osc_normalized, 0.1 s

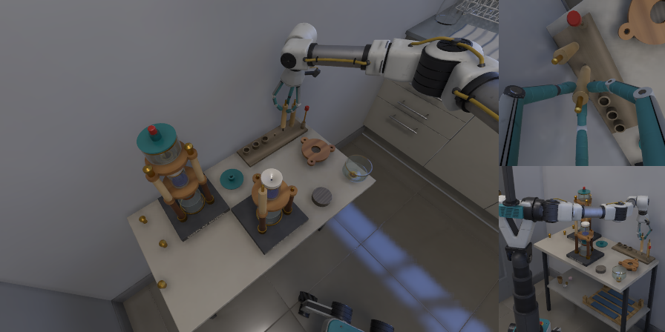R 582 -688 158, 11 -6 -99, 1 100 -6, 17, tips 0 -15 199, 12 7 199, -13 8 199. Base. Camera 395 33 835, 26 -50 -83, -92 -40 -4

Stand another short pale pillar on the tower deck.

[-0.009, 0.122, 0.084, 0.006, 0.002, 0.000, 0.97, 0.000, 0.000, 0.000, 0.000, 0.000, 0.000, 0.000, 0.000, 0.000, 0.000, 0.000, 0.000]
